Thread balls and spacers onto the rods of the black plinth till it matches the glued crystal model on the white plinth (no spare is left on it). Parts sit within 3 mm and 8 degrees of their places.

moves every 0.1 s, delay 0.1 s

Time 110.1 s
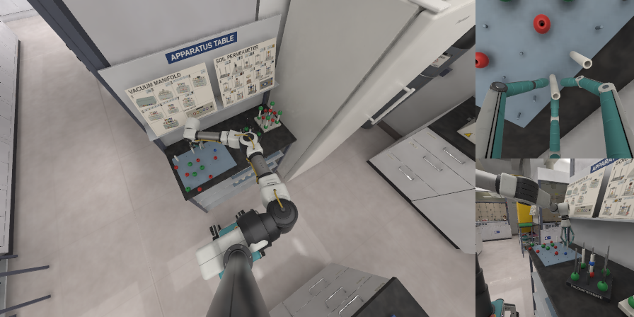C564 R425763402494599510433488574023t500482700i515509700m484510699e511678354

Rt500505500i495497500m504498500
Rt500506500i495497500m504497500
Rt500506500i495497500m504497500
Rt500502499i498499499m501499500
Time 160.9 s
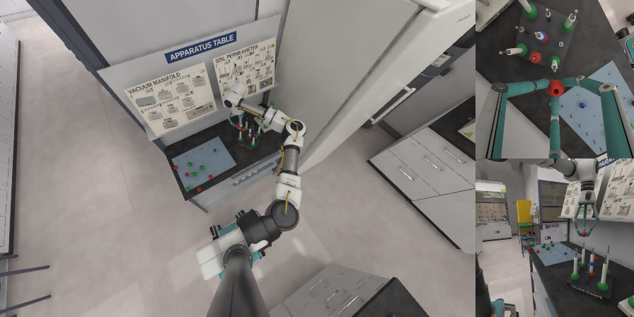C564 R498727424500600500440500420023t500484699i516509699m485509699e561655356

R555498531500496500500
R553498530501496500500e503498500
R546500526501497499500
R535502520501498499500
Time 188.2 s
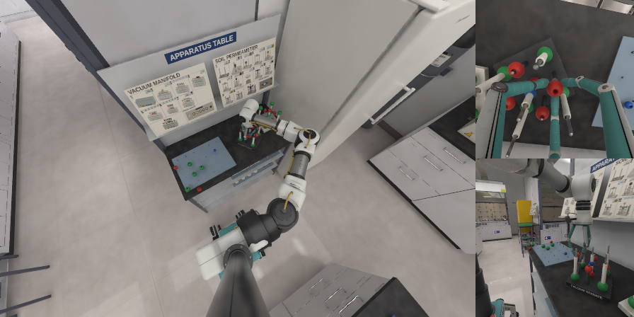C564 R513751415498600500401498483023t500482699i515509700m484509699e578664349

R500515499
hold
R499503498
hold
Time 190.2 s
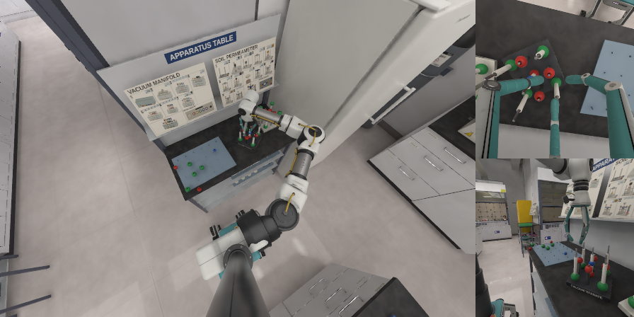C564 R509730411497600500403497477045t500471699i525515700m475515699e580656349

R457511452500487499500
R457515452500488499500
R457516452499489500500
R457516451499490500500e484506507
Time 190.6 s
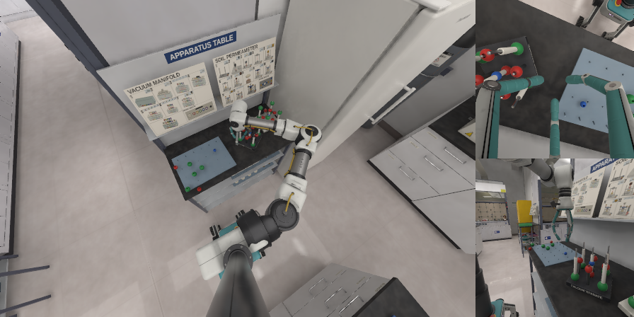C564 R495733395499600501407499462045t500471699i525515700m475515699e577657350

R457517452500490500500
R457517452500491500500
R458518452500491500500
R458517453500492500500
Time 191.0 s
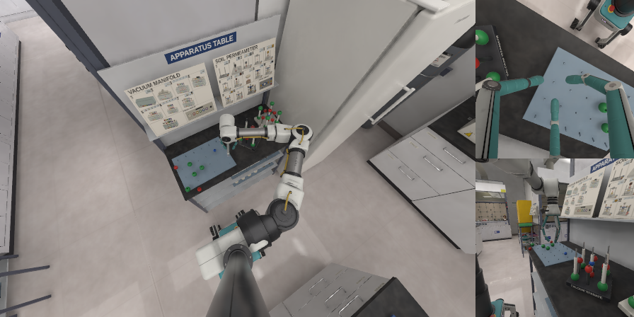C564 R478741376499600500413499450045t500471699i525515700m475515699e567661354

R458517453500491500500e468510509
R458517452500491500500
R457517453500491500500
R458518452500492500500
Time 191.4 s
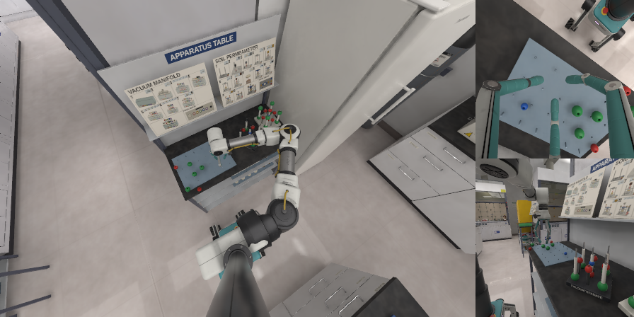C564 R465747362499600500419500442045t500471699i525515700m475515699e558664357

R458518452500492500500
R458517452500492500500
R458517452500491500500e454515500
R458518452499491500500e453513498
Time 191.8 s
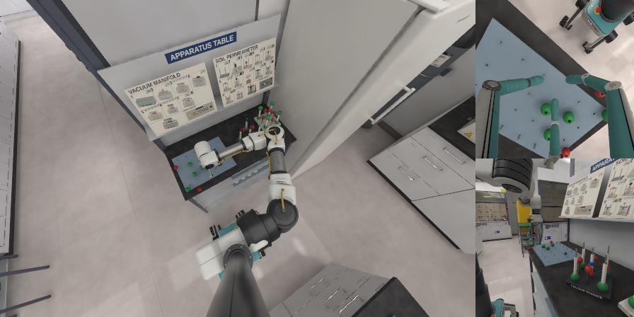C564 R448755343500600500426500433045t500471699i525515700m475515699e537671359

R458517453500491501500
R459517455500492500500
R463518458500493500500
R471517467500495500500
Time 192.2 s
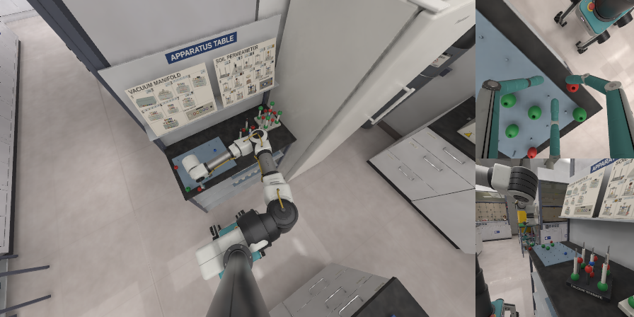C564 R434761327501600500433500426045t500471699i525515700m475515699e520676356

R480516477500497501500
R490510488
R496504494
hold
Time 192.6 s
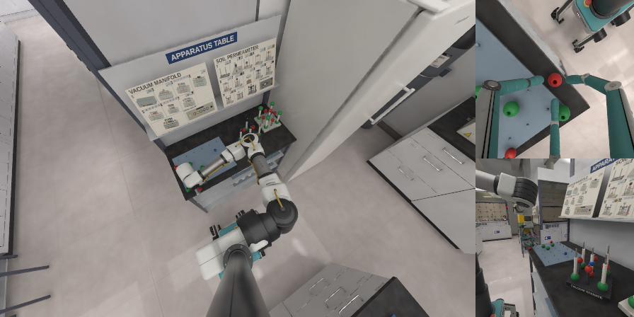C564 R430766322500600500435500424045t500471699i525515700m475515699e514680354

hold
R501508499
R501518499
R501524499
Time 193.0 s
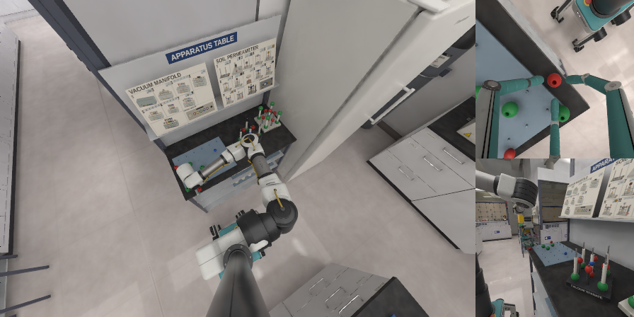C564 R430768321500600500435500424045t500471699i525515700m475515699e514680354

R500523499
R500516498
hold
hold
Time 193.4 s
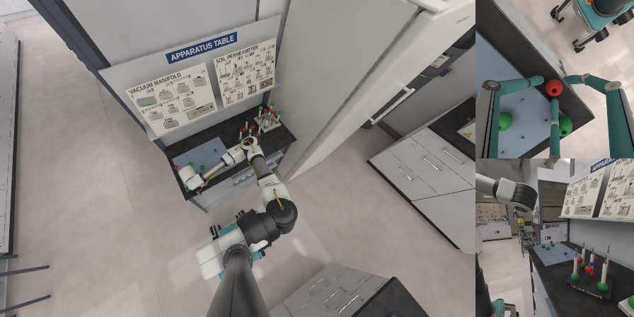C564 R430775321500600500435500424045t500471699i525515700m475515699e514685353

hold
Rt500503500i497498500m502499500
Rt500505500i495497500m504498500
Rt500505500
Rt500505500i495497500m503498500
Rt500505500i495497500m503498500
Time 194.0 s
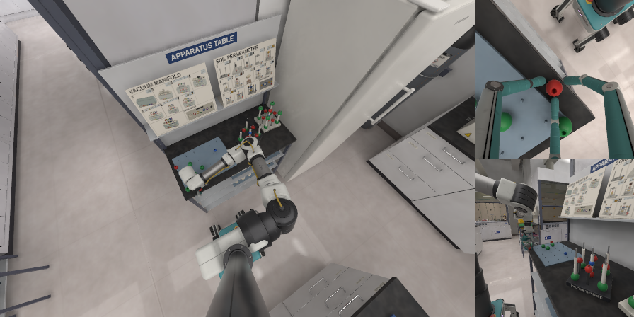C564 R430775321500600500435500424036t500476699i521512700m478513699e514685353

Rt500505500i495497500m503498500
Rt500505500i495497500m503498500
Rt500505500i495497500m503498501
Rt500501500i498499499m501499500
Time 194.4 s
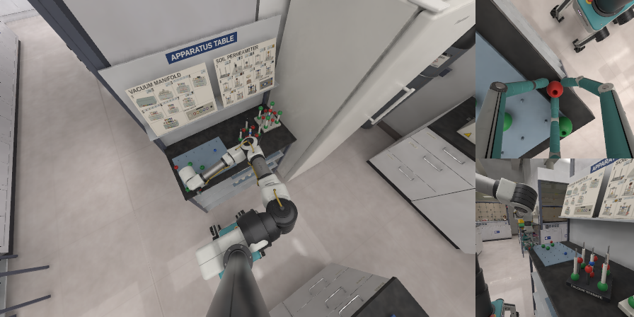C564 R430775321500600500435500424026t500481700i516509700m481511699e514685353

Rt500505498i493496497m507496498
Rt500509496i487492494m513492495
Rt500513496i484491494m516491494
R500498499t500511496
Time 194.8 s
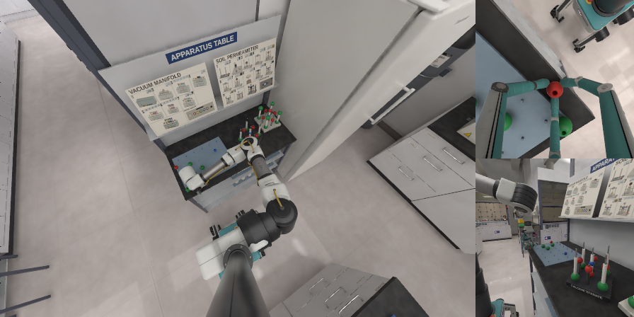C564 R430775321500600500435500424023t500483699i514508699m482511699e514685353

R500490499
R501480500t500508497i487493495m513492495
R504471504t500506498i489495496m511493496e506481507
R509467510
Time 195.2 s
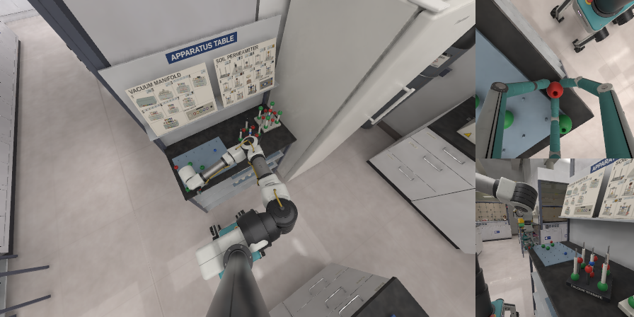C564 R430772321500600500435500424022t500484698i514508699m482511699e515684353

R519469522
R529474533
R536478542
R539480544
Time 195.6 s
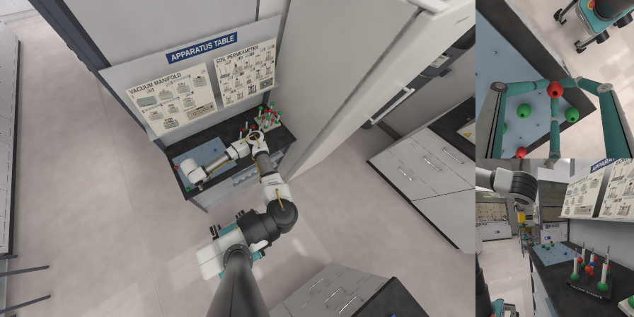C564 R438761331499600500435500424023t500483698i514508699m482510699e527675358

R540480545
R540481545
R540482546500500499500e545482500
R539481546e544482498
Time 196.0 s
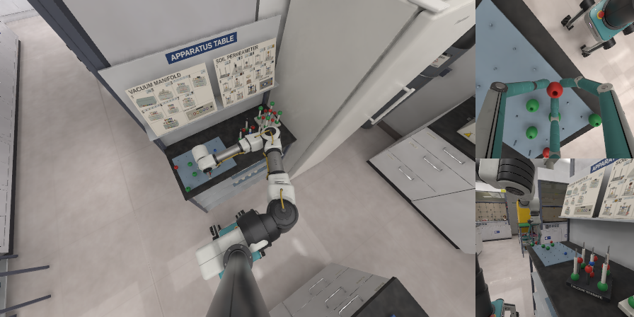C564 R452755347499600500435499424023t500483698i514508699m482510699e544669359

R539481546e542484496
R539481545e538484495
R539481545
R539480545t500507499i489496497
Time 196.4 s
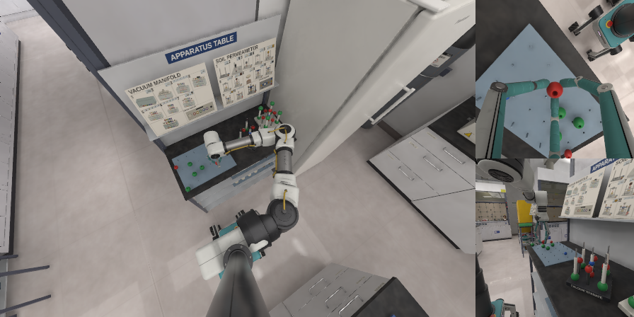C564 R466748364500600500435499424023t500483698i514508699m482510699e558663357

R540480546
R540481546501500499500
R540481546
R539481545
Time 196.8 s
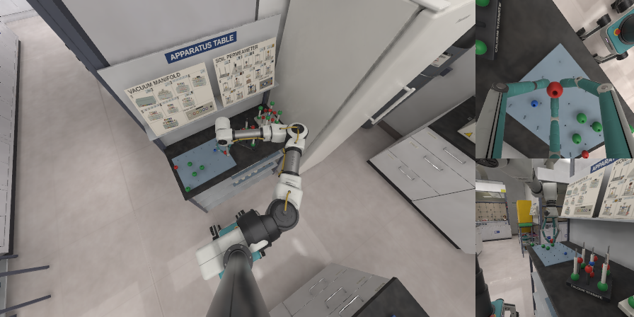C564 R480741381500600500435500424023t500483699i514508699m482510699e568659354

R539481545e518491493
R540481545e515491494
R540482546e512491495
R540484546e509494496
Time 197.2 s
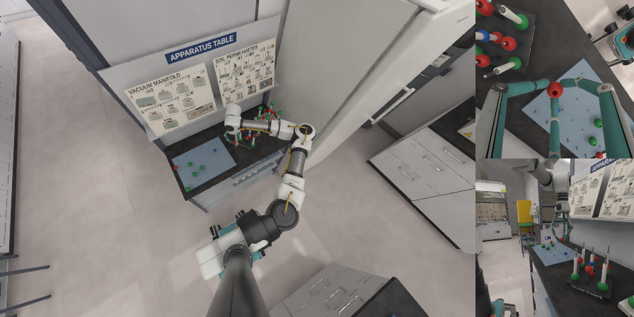C564 R494735398500600500435500424023t500483699i514508699m482510699e574657352

R540485546e506495497
R540486546e502495499
R539488544
R537490542
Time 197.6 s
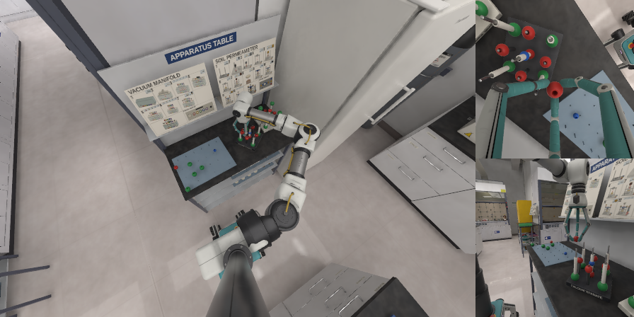C564 R508730415500600500435500424023t500483699i514508699m482510699e575654351

R529493534
R521496524
R512498512
hold
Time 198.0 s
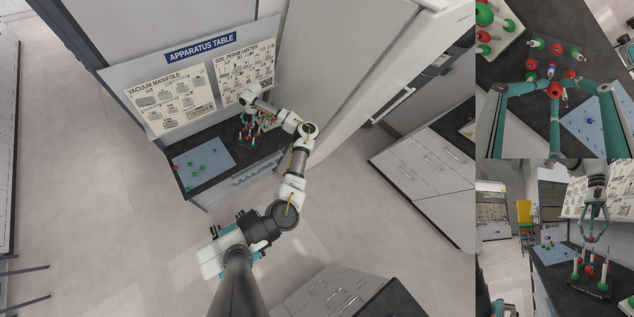C564 R518728426500600499435499424023t500483699i514508699m482510699e573654352

hold
hold
R499498498m512494496
hold
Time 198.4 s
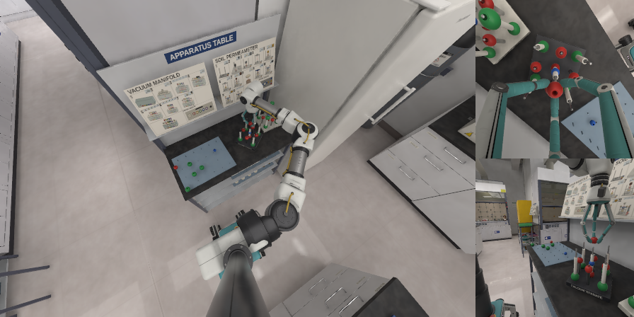C564 R519728428500600500435500424023t500483699i514508699m482510699e573654352

hold
hold
R499497498
hold
hold
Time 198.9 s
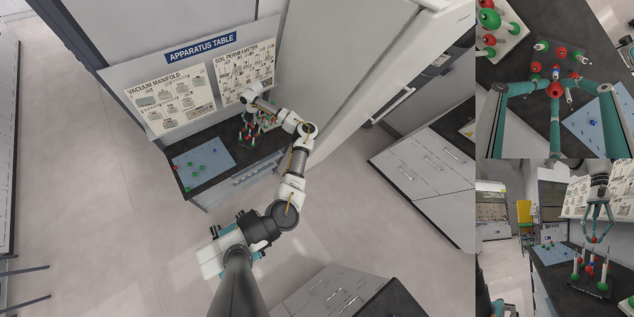C564 R519728428500600500435500424023t500484699i514508699m482511699e573654352

hold
R501504497500500501500
R502509497499500502500
R503512497499500503500
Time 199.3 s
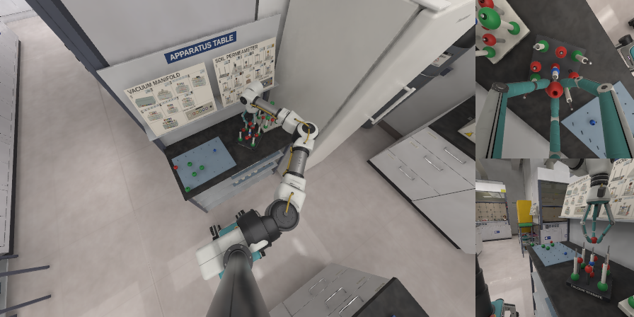C564 R519729427500600500435500424023t500484699i514508699m482511699e573654352

R502511498
R501511498
R500511498t500506498i489497497m513493495
R499514498
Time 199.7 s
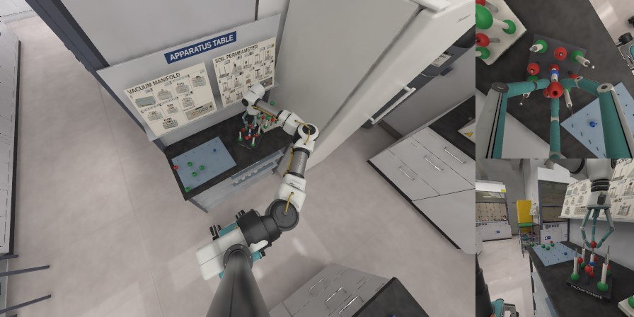C564 R520734427497600499435498424023t500484699i514508699m482511699e574656351

R499517498
R499516498
R499513498
hold
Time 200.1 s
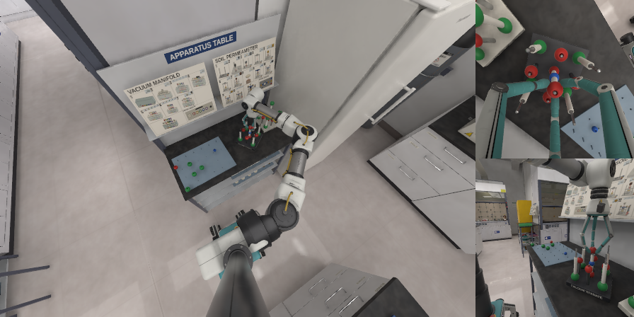C564 R520740427497600499435498424023t500483699i514509700m483511699e574659351

hold
R500499498
R500499498
hold
hold
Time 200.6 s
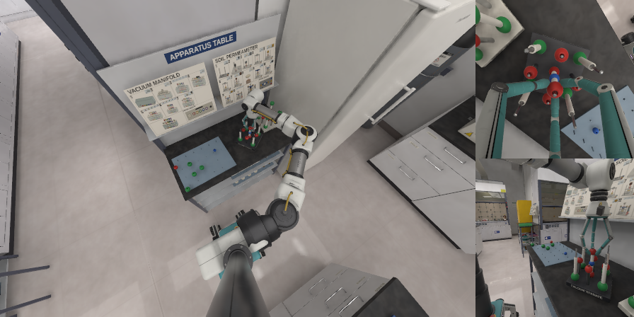C564 R520741427497600499435498424023t500483699i514509700m483511699e574659351

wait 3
R500500498
hold
hold
R499499499t500505499i491497498m510494497
R499498499t500502499i497499499m503498499
Rt500499500i501500500m499500500
R500496498t500499500i501501500m499501500
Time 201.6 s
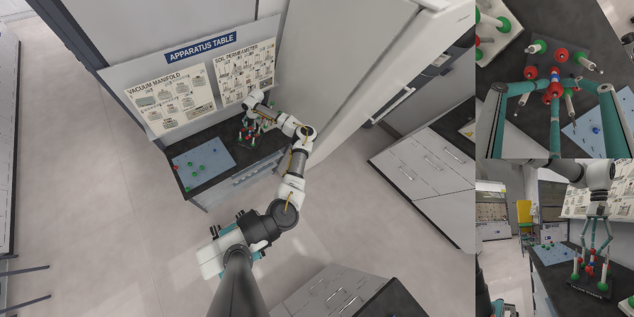C564 R520741427497600499435498424025t500483699i515509700m481511699e574659352

R500488498t500498500i502501500m499501500e499494501
R500477497t500497500i502501500m498501500e501490500
R498467490t500494500i506504500m495502500e507488496
R496464479t500489500i511506500m490505500e514489493
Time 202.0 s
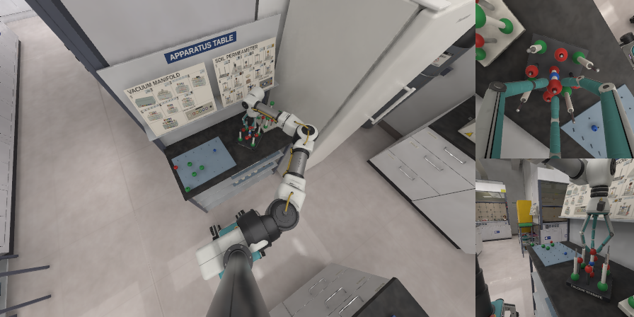C564 R520736427497600499435498424030t500480699i517510700m480512699e574658351

R491476463t500490500m492504500e521491490
R485493450500500499500m497502500
R475505446
R465510448
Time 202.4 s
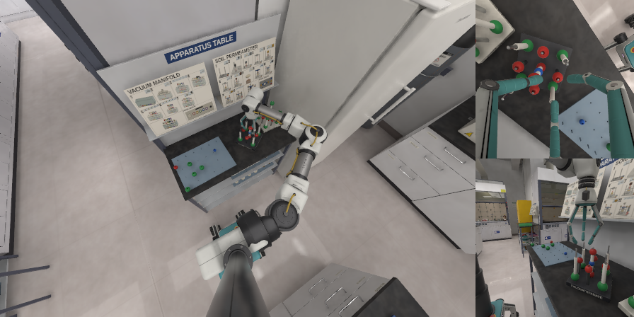C564 R516730414498600500435499424051t500469699i527516700m472516699e581654348

R457514453499500499500
R452516458
R449517462
R448517465e475507512
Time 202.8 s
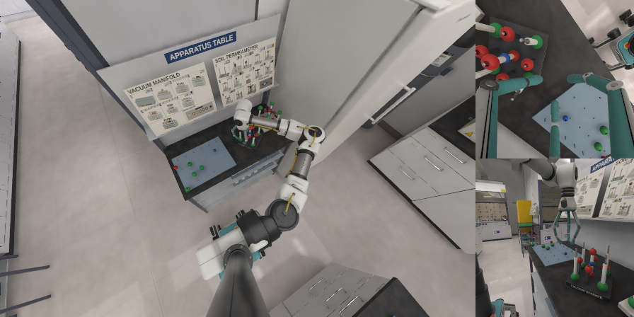C564 R501735398499600500435499424051t500469699i528516700m472516699e580656348

R446517468e471505513
R445517470500500500500
R444517471
R444517472
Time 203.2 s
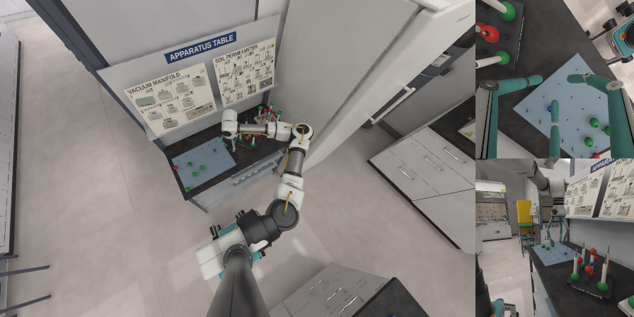C564 R482742387499600500435499424051t500469699i528516700m472516699e569658353

R444517472
R444517472
R444517472e454511507
R444517472e453510505
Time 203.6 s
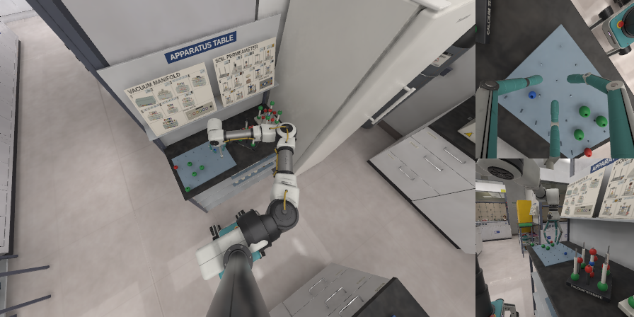C564 R463748377500600500435499424051t500469699i528516700m472516699e554663358

R444517472
R445518472
R447518473501500500500
R451517475
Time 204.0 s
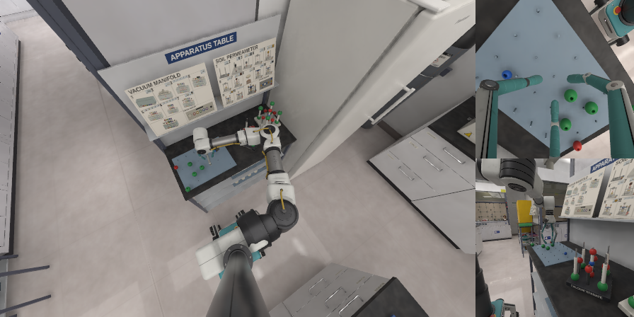C564 R441756367500600500435500424051t500469699i528516700m472516699e531669359

R462516480
R475515485500500500500
R488510491
hold
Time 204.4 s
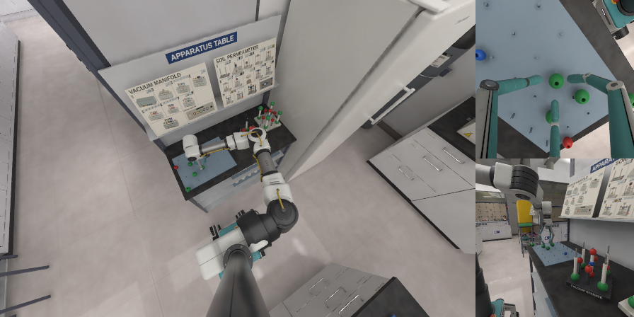C564 R431762362501600500435500424051t500469699i528516700m472516699e522673357

R499501498
hold
hold
R500504499
R500510499e499503499
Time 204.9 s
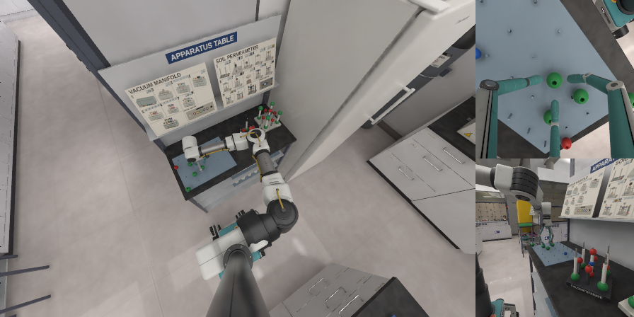C564 R431763361500600500435500424051t500469699i528516700m472516699e521674357

R500517499e498507498
R499520499e498508498
R499520498
R500515498
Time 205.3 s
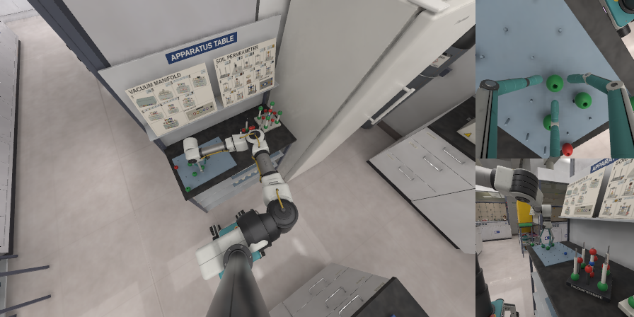C564 R431768361500600500435500424051t500469699i528516700m472516699e520676356

R500509499
hold
hold
hold
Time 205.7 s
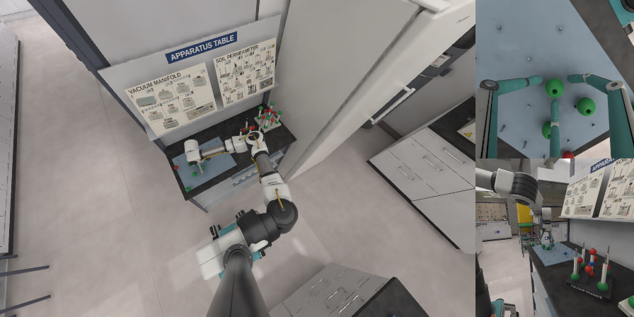C564 R430772361500600500435500424051t500469699i528516700m472516699e520677356

Rt500502500i497498499m502499500
Rt500504500i495497499m504498500
Ri495497500
Rt500504500i496498500m504498500
Rt500504500i496498500m503498500
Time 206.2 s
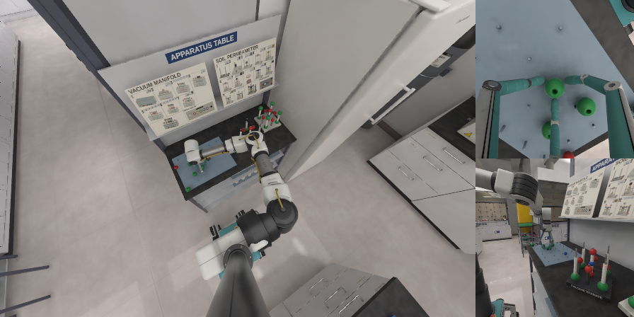C564 R430772361500600500435500424041t500473699i522513699m476514699e520677356

Rt500504500i496498500m503498500
Rt500504500i496498500m503498500
Rt500504500i496498500m503498500
Rt500504500i496498500m503498500
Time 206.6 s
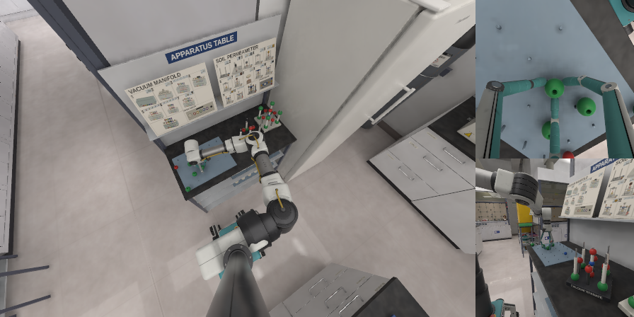C564 R430772361500600500435500424032t500478699i519511699m480512699e520677356

Rt500499500i501500500m499500500
Rt500504499i494496498m505497499
Rt500509497i488493495m511493496
R500497499t500513496i484490494m516491495
R500489499
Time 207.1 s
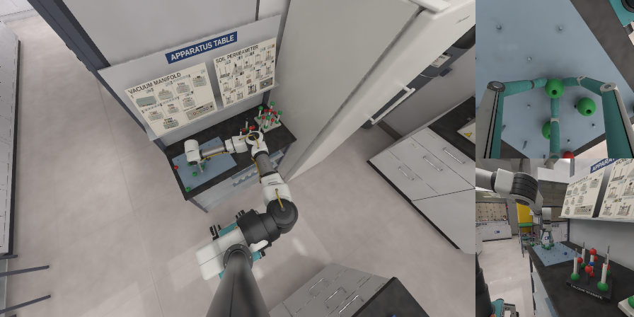C564 R431772361500600500435500424029t500479699i517511699m481511699e520677356

R500479499m514492495
R504470503
R510466508t500507498i491493497m509494497
R522466518
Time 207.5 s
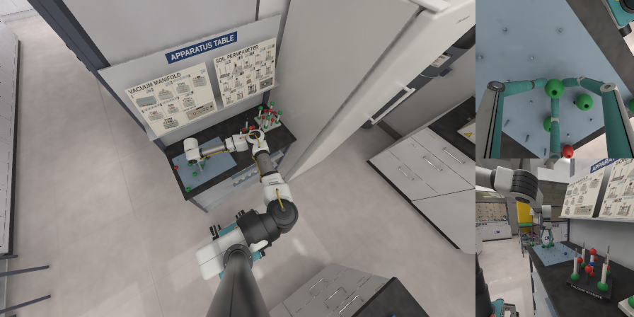C564 R431766362500600500435500424028t500479699i517511699m482511699e521675357

R534469527
R542471533e541482505
R545473536e542482503
R546474537e538482502
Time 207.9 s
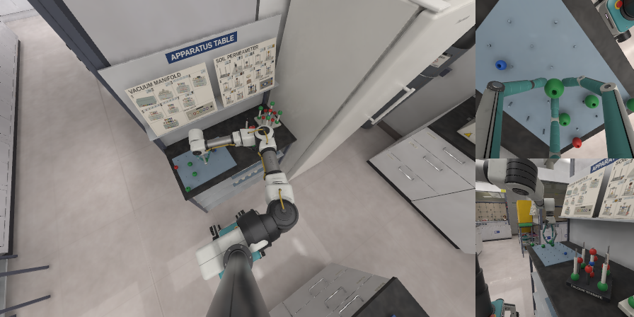C564 R443754372500600500435500424029t500479699i517510699m482511699e536667359

R545474537
R545475537
R545474537
R546475537
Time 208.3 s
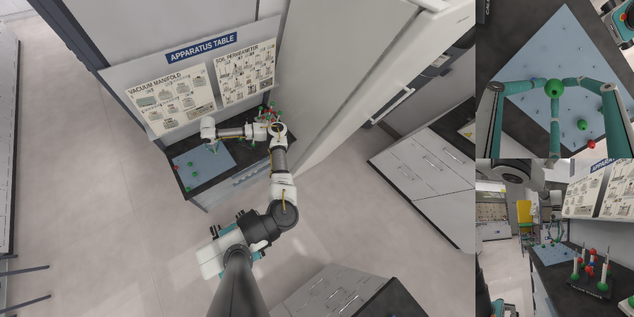C564 R457747384500600500435500424029t500479699i517510699m482511699e545663359

R546474537e528488496
R546474537e527487495
R546475537e524488495
R546477538e520490495
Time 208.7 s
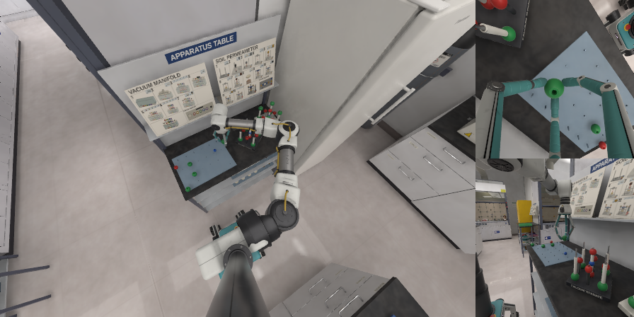C564 R474738398500600500435499424029t500479699i517510699m482511699e556659357

R546479537e518492495
R545480537e514493496
R543484534e512495496
R535488528
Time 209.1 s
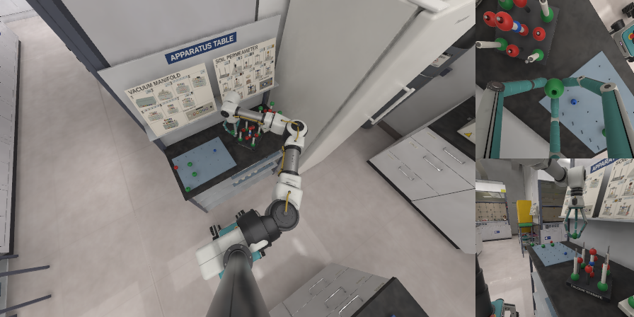C564 R490731412500600499435499424029t500479699i517510699m482511699e563655356

R526492520i491492497m508494497
R514495511501500499500
hold
hold
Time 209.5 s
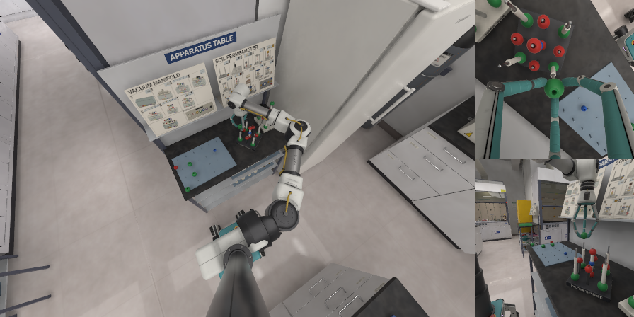C564 R501728421500600499435500424029t500478699i517510699m482511699e565654355

hold
hold
hold
R500504497500500501500
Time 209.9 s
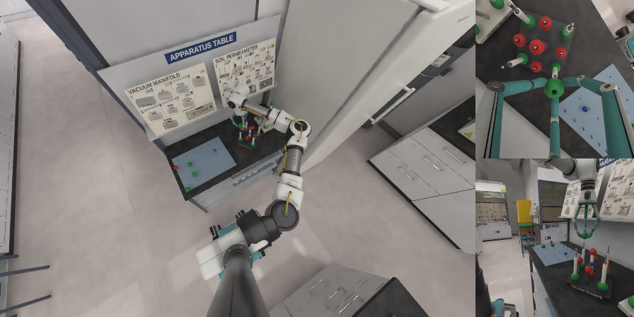C564 R501728421500600500435500424029t500478699i517510699m482511699e565654355

R500509496500500502500
R500512496
R500511497
R499511498
